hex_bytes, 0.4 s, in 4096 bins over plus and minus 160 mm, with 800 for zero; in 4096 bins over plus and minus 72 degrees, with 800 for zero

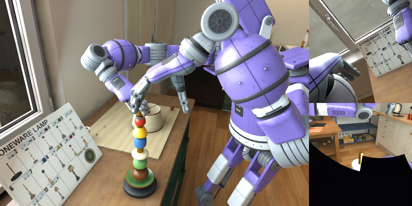R -41 352 691, 42 87 27, 55 0 -84, 58, tips 15 10 125, 23 83 125, 7 83 125, -10 40 66. L 23 240 475, 0 100 0, 100 0 -9, 96, tips 15 12 123, 21 -106 124, 4 -106 125, -13 -107 122. Base. Camera 722, 1 44 90, 100 -3 0

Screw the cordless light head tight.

8017F78017F580181183B8028468008007A08008007C1800800800800800800800800800800000800800800800800800800800800800800800800800800
